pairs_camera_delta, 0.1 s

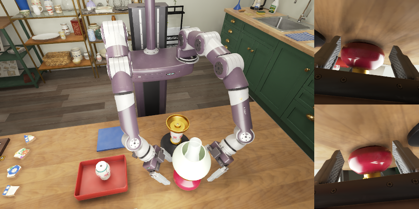R 48 284 720, 65 66 39, 23 -65 72, 94. L 204 277 730, -62 72 31, 38 62 -69, 94. Base. Camera 1525, 0 -74 -67

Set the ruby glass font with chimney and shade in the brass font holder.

R: position x=+13 y=+8 z=+2 rotation rx=-0.2 ry=+0.2 rz=+0.1 | L: position x=-12 y=+8 z=+1 rotation rx=-0.2 ry=+0.0 rz=+0.0 | base forward=+0 left=+0 turn_left=+0.0
